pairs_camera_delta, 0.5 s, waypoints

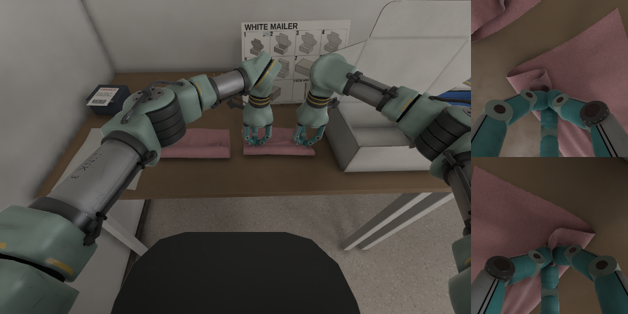R 225 -56 687, -1 64 76, 0 76 -64, 1, tips 0 -5 147, 7 6 147, -9 6 143. L 65 -57 686, 0 64 77, -4 -77 64, 0, tips 0 4 148, 4 -5 146, -10 -6 147. Base. Head 0 50. Camera 537, 0 -64 -77

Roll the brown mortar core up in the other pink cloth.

R: position x=+1 y=+0 z=+3 rotation rx=+0.1 ry=+0.1 rz=+0.0 grip=-1 thumb thumb_x=+0 thumb_y=-4 thumb_z=-3 index index_x=-1 index_y=-3 index_z=-4 middle middle_x=-1 middle_y=+0 middle_z=+0 | L: position x=+0 y=+0 z=+3 rotation rx=+0.1 ry=+0.0 rz=+0.0 thumb thumb_x=+0 thumb_y=+5 thumb_z=-2 index index_x=+2 index_y=+1 index_z=-3 middle middle_x=+4 middle_y=+2 middle_z=-5 | base forward=+0 left=+0 turn_left=+0.0 | head pan=+0.2 tilt=-0.1
